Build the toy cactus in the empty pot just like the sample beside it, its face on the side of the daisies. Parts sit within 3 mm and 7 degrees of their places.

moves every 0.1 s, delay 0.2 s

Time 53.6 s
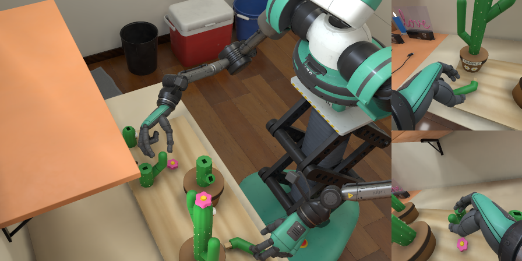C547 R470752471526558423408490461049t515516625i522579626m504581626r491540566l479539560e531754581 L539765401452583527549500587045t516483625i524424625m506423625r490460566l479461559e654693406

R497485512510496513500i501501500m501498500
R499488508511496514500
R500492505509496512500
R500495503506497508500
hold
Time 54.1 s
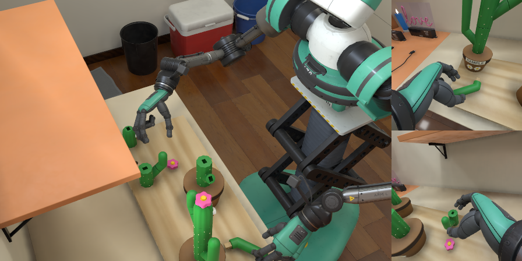C547 R468745477518573434414479454060t515509625i524585626m506584626r491540566l479539560e525749585 L539765400451583527548500587045t516483625i524424625m506423625r490460566l479461559e654693406

hold
hold
L498505502
L495511503500501499500
L493515504
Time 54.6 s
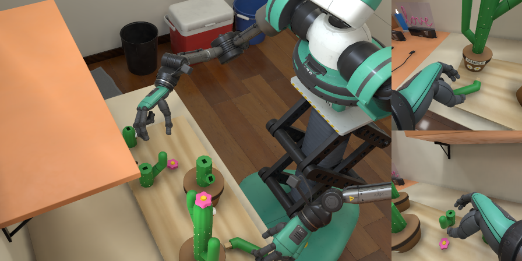C547 R468744478516576437416477451060t515509625i524585626m507584626r491540566l479539560e525748585 L539766400451583527549500587045t516483625i524424625m506423625r490460566l479461559e654694406

L492516504
R500500500500500501500 L493515504
L494513503
L496510502
L498506501
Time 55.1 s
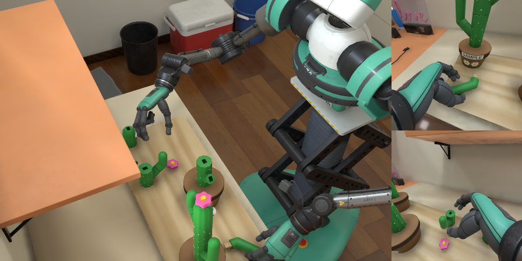C547 R468744478515576437416476451060t515509625i524585626m507584626r491540566l479539560e525748585 L535774403452584527549500587045t516483625i524424625m506423625r490460566l479461559e648699404

L499502501
hold
L500500500
hold
Lt501491500i497508500m498507500
Lt501484500i498509501m498511500
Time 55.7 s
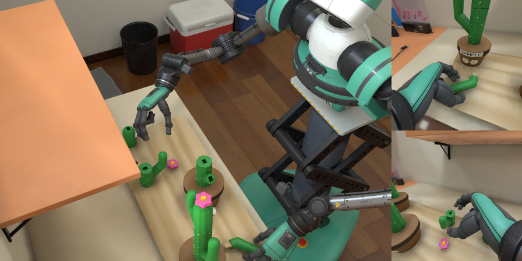C547 R468744478515576437416476451060t515509625i524585626m507584626r491540566l479539560e525748585 L535776403452584527549500587045t516483625i524424625m506423625r490460566l479461559e647700403

Li498509501m497510501
Lt501491500i500505500m498510501
Lt500494499i500504499m498511499
Lt500492498i500506498m500513497
Lt500491497i499507498
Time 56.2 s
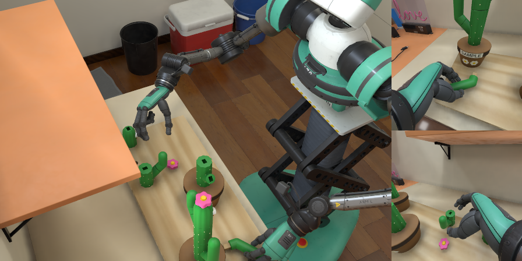C547 R468744478515576437416476451060t515509625i524585626m507584626r491540566l479539560e525748585 L534775402452583527549500587022t517470625i521433626m503433627r490460566l479461559e647699403

Lt500488496i499508498
Lt500487496i499508498
Lt499485495
Lt499482494
hold
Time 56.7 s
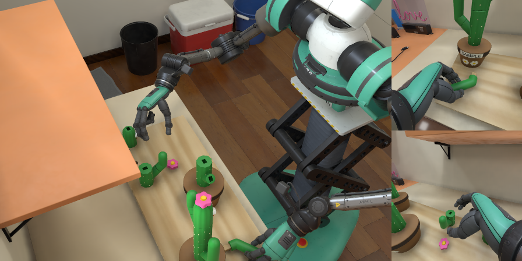C547 R468744478515576437416476451060t515509625i524585626m507584626r491540566l479539560e525748585 L534775402452583527549501587020t516470625i520435625m502435627r490460566l479461559e647699403

hold
L501497502
L501491502500501500500
L500483501498502500500
L499479503495505500500
L497477505490509500500
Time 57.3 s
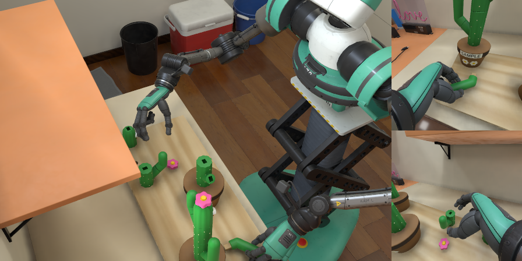C547 R468744478515576437416476451060t515509625i524585626m507584626r491540566l479539560e525748585 L535771403453584527550501586020t516469624i520435625m502435627r490460566l479461559e649698404

L495477507485513500500
L493477509482516501500
L492477510480518501500
L492477510479519501500
L492477511479519501500
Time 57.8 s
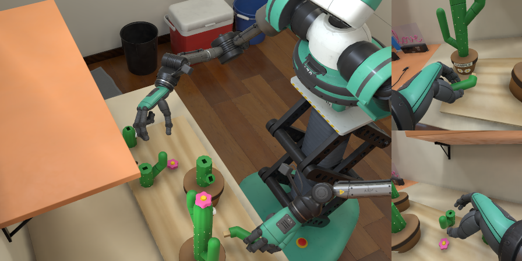C547 R468744478515576437416476451060t515509625i524585626m507584626r491540566l479539560e525748585 L533761406456589516567520572020t516469624i520435625m502435627r490460566l479461559e651696405

L492478511480519500500
L491477511480519501500
L491478510479519501500
L491478510479518501500
L490478511479518501500
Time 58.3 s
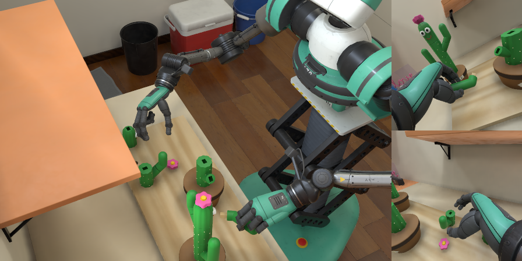C547 R468744478515576437416476451060t515509625i524585626m507584626r491540566l479539560e525748585 L528749410457590496585542533020t516469624i520435625m502435627r490460566l479461559e651694405

L490479511479519501500
L490480511479519501500
L491480510480519501500
L491481511480519501500
L491482510479518501500
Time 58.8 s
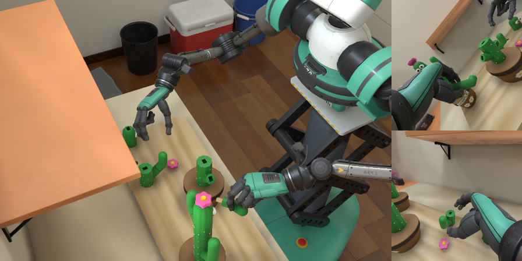C547 R468744478515576437416476451060t515509625i524585626m507584626r491540566l479539560e525748585 L522737416451584477587546481020t516469624i520435625m502435627r490460566l479461559e649695404

L491484510478518501500
L492485510479519501500
L492485510479519501500
L492487510479518501500
L493489510479518500500
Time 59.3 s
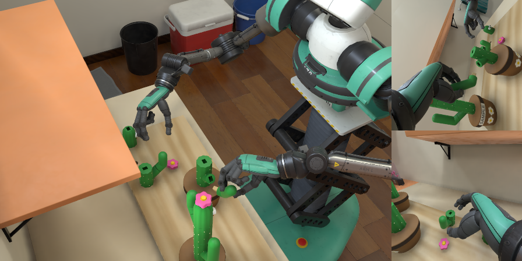C547 R468744478515576437416476451060t515509625i524585626m507584626r491540566l479539560e525748585 L518729420441573467574534442020t516469624i520435625m502435627r490460566l479461559e646697403

L494491511479518500500e489502496
L494493511481517501500e488501497
L494496511483515501500e489501497
L495502510488510500500e491501497
L495504509493506500500e492502498
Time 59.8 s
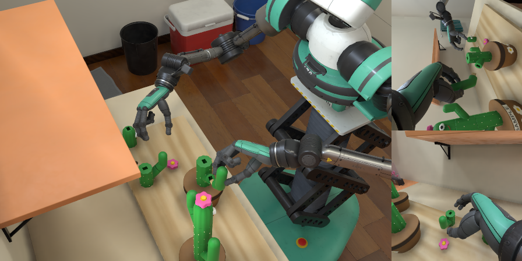C547 R468744478515576437416476451060t515509625i524585626m507584626r491540566l479539560e525749585 L514724426428560464550508414019t516469624i520435625m502435627r490460566l479461559e640698401

L497505508
L498504506
hold
hold
hold
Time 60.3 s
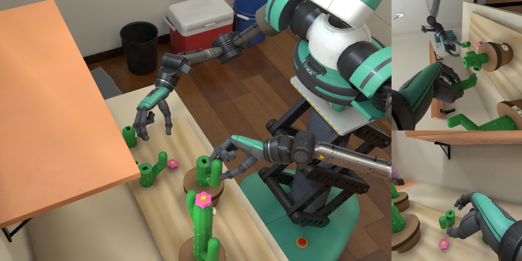C547 R468744478515576437416476451060t515509625i524585626m507584626r491540566l479539560e525748585 L512726430425556464543500410019t516469624i520435625m502435627r490460566l479461559e637699400

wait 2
L502500500499504500500
L504501499499508500500
L505501499498510500500
L504501499498509500500
L502502501499507499500
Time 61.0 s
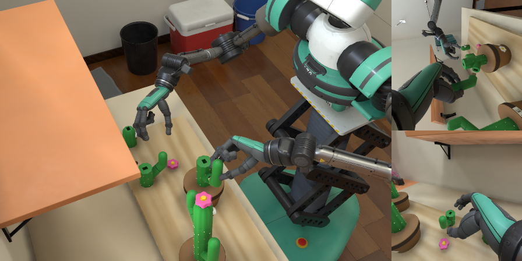C547 R468744478515576437416476451060t515509625i524585626m507584626r491540566l479539560e525748585 L513726430422556470535498406019t516469624i520435625m502435627r490460566l479461559e639699401

L500502502
L499501502500501500500
L500500501
hold
hold
